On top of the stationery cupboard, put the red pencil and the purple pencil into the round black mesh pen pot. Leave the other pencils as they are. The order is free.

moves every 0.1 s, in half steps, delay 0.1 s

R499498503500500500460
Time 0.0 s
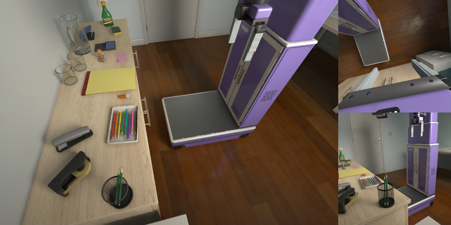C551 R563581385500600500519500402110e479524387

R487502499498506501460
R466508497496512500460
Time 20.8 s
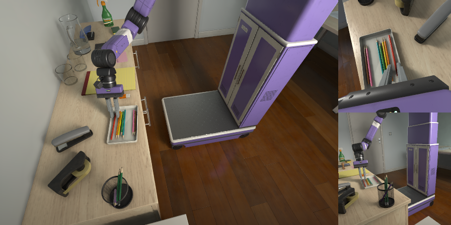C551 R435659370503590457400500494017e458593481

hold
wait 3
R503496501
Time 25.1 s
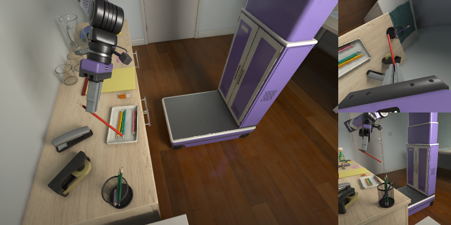C551 R441597325470578444510445417007e427545440

R518470403512460545500
R519480401512462545500
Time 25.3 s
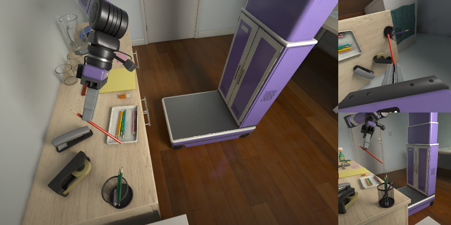C551 R443594314466575443532452418007e430538429

R519490401515462546500
R517502402518462547500
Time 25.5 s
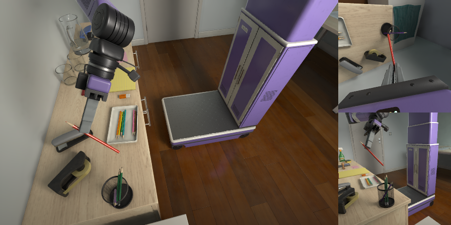C551 R445593302462572442551464422007e436532419

R517514406517464545500
R514526416516466543500
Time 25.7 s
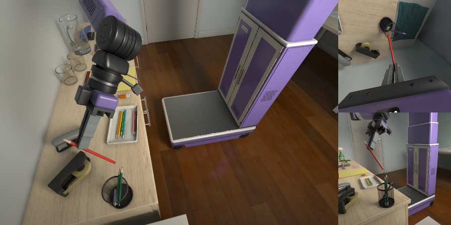C551 R447594291458569441566479428007e444529409

R512534430515470539500
R508534453511482526500
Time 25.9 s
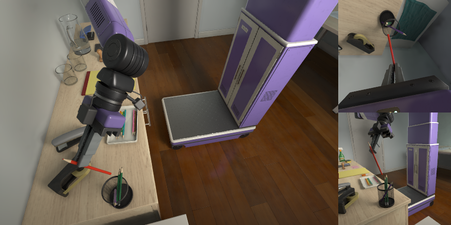C551 R448598283454565440576494436007e453529402

R506530474505492513500
R502518490
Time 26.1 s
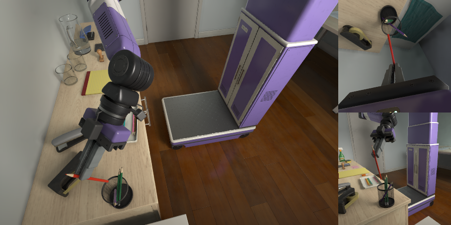C551 R449601279453564440579500438007e458531398

hold
hold
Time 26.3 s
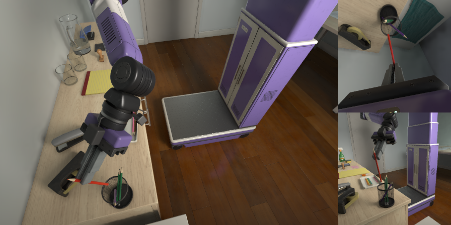C551 R449602279453564440579500438007e459531398

hold
R501498502
hold
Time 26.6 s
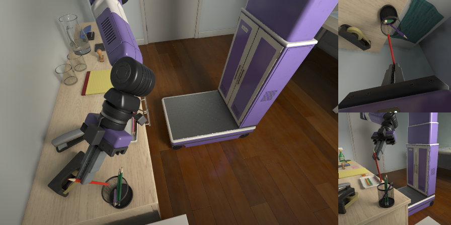C551 R449602279453564440579500438007e459531398

R502506504
R505520507
R509540511
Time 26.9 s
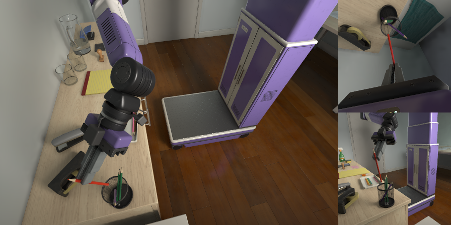C551 R449604279453564440579500438007e459533398

R510558513e510540509
R509568516
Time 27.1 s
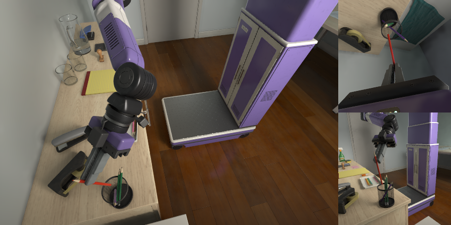C551 R450609280453564440579500438007e461537398

R511570515
R510564513e523526499
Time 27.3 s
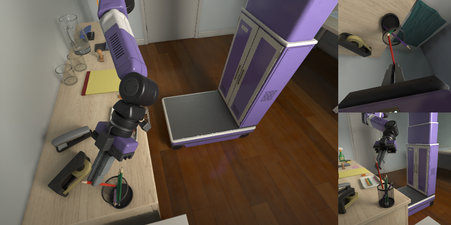C551 R451617282453564440579500438007e463542399

R510556513e522518495
R507540510e518516497
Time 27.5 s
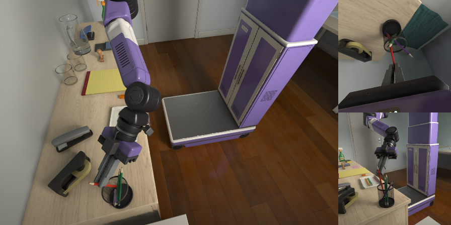C551 R452625283453564440579500438007e465544398

R506528508
R504516505
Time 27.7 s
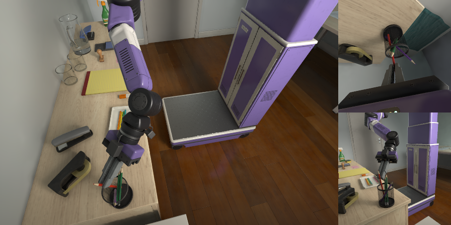C551 R453629284453564440579500438007e467546398

hold
hold
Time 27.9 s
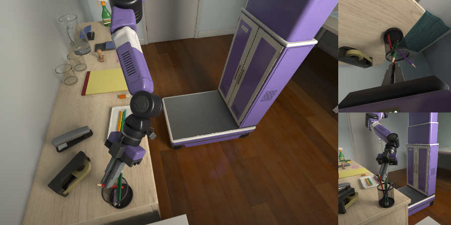C551 R453631284453564440579500438007e467546398

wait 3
R502496504
hold
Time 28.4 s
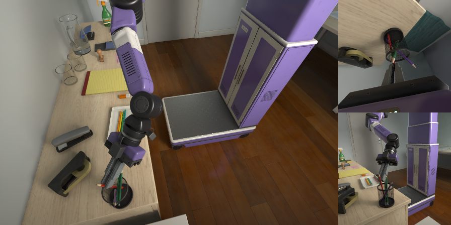C551 R453631284453564440579500438007e467546398

R499496503
hold
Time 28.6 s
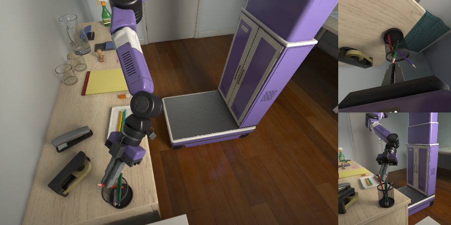C551 R453631284453564440579500438007e467546398

hold
R501496502500500500511
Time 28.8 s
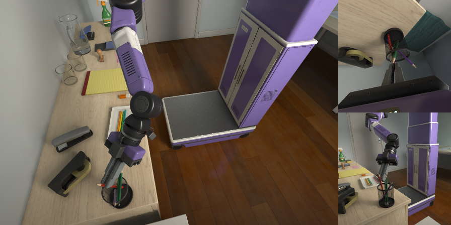C551 R453631284453564440579500438007e467546398

hold
hold
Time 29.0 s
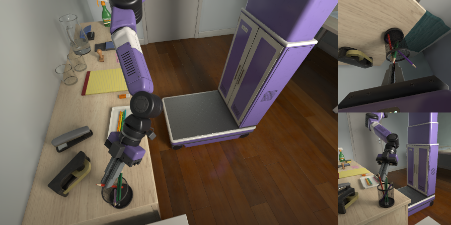C551 R453631284453564440579500438018e467546398

hold
hold
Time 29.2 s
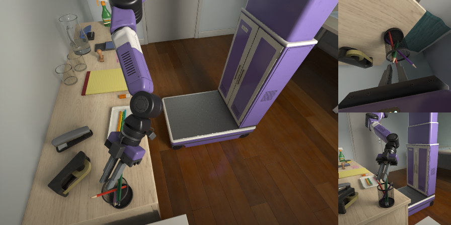C551 R453631284453564440579500438018e467546398

hold
R508478509
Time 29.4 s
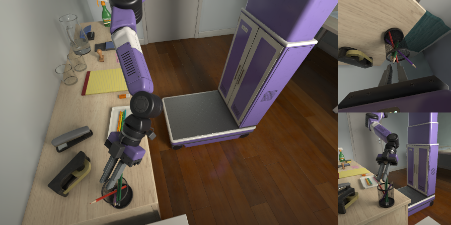C551 R453631284453564440579500438018e467546398

R516458522500500500540
R521432530500500500540
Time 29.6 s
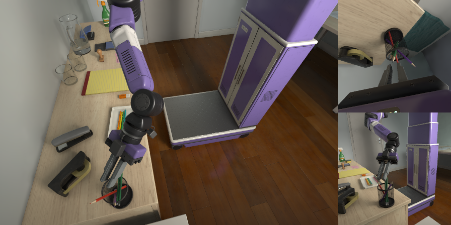C551 R455626286453564440579500438018e463543399

R526416535500500500540
R524410531500500500533
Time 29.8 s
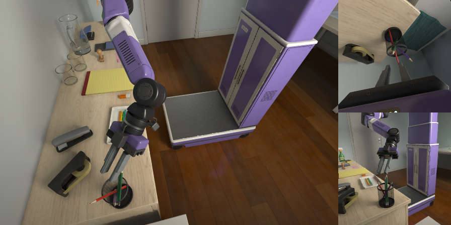C551 R457618290453564440579500438049e457538401

R520416526
R515434520
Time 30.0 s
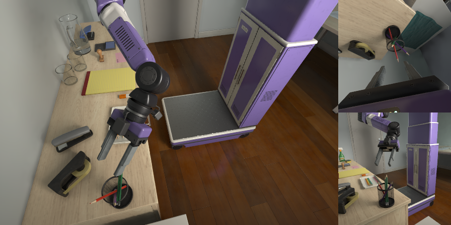C551 R460609292453564439579500439060e453532402

R510454513
R505476507500500500500
